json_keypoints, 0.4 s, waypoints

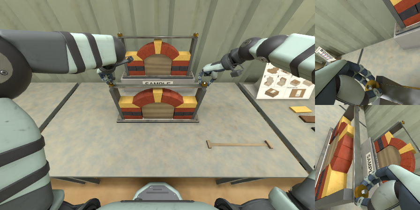R 564 -237 287, 0 0 -100, 62 78 0, 21, tips 11 22 104, 19 56 105, 6 56 105, -8 36 47. L 567 226 286, 0 0 -100, -65 -76 0, 18, tips 19 -24 104, 21 -54 105, 3 -56 105, -9 -36 46. Base. Head 0 48. Camera 136 -4 603, 67 0 -75, 0 -100 0
{"right": {"points": [563.5, -237.1, 407.3, 551.1, -252.8, 287.3, 576.3, -221.0, 287.4], "thumb": [11.0, 22.4, 104.0], "index": [19.4, 55.6, 105.1], "middle": [5.6, 55.5, 104.7], "ring": [-8.5, 36.5, 46.7]}, "left": {"points": [566.5, 225.1, 405.7, 554.5, 211.1, 285.6, 579.1, 240.0, 285.7], "thumb": [19.1, -24.2, 103.8], "index": [20.9, -54.0, 104.5], "middle": [2.6, -55.6, 104.8], "ring": [-9.1, -36.3, 46.4]}, "base": [0.0, 0.0, 0.000], "head": [-0.001, 0.837]}

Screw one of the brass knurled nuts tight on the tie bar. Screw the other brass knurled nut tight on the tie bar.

{"right": {"points": [561.4, -234.3, 408.3, 550.4, -240.8, 288.3, 572.5, -228.3, 288.3], "thumb": [19.2, 52.1, 91.4], "index": [17.2, 39.2, 99.1], "middle": [4.7, 41.1, 97.8], "ring": [-8.5, 36.1, 46.7]}, "left": {"points": [565.7, 226.4, 406.0, 557.1, 219.0, 285.9, 575.1, 235.3, 286.1], "thumb": [5.0, -51.2, 91.8], "index": [18.7, -42.3, 100.4], "middle": [4.4, -41.8, 98.8], "ring": [-9.1, -36.3, 46.3]}, "base": [0.0, 0.4, 0.000], "head": [-0.006, 0.836]}
